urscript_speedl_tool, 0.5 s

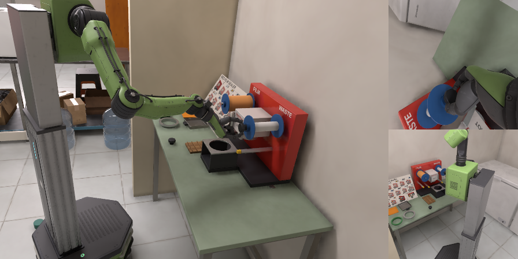R 232 510 1073, 96 0 27, 12 90 -42, 21, tips 15 22 124, 15 72 125, 7 44 66, -10 41 58. Base. Camera 775, 3 44 90, 100 -8 0

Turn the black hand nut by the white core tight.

speedl(in_tool([0.000, 0.000, 0.000, 0.00, 0.00, 0.00]), a=5)
rq_move(181)
set_thumb([-0.009, -0.042, 0.007])
set_index([0.002, 0.046, 0.010])
set_middle([0.000, 0.002, 0.002])
set_ring([0.000, 0.001, 0.002])
set_base([0.000, 0.000, 0.000])
